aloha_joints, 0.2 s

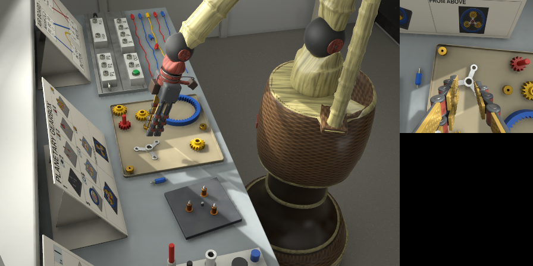R joints -30 -8 60 85 1 25 -2, 527 288 108, 27 16 -95, 52 -85 0, 29. Torso joints 144. Base. Camera 265 1357 1085, 8 -73 -67, -99 -14 4
[-0.522, -0.143, 1.039, 1.483, 0.013, 0.443, -0.035, 0.22, 0.144, 0.000, 0.000, 0.000]

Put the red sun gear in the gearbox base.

[-0.433, -0.085, 1.019, 1.429, -0.007, 0.455, -0.012, 0.22, 0.144, 0.000, 0.000, 0.000]
